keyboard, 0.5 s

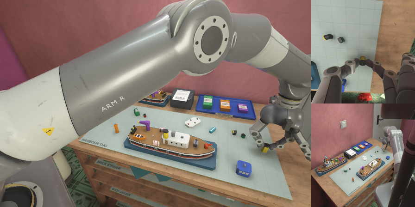R 392 456 411, 0 100 0, 94 0 -34, 14, tips 0 -21 175, 30 113 167, 0 16 178, -30 114 166. Base. Camera 505, -3 53 85, 100 5 0

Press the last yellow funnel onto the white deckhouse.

> a22 r34 w3 q1 x14 thumb 0 24 -13 index 0 -9 5 middle 0 -33 -23 ring 0 -5 3
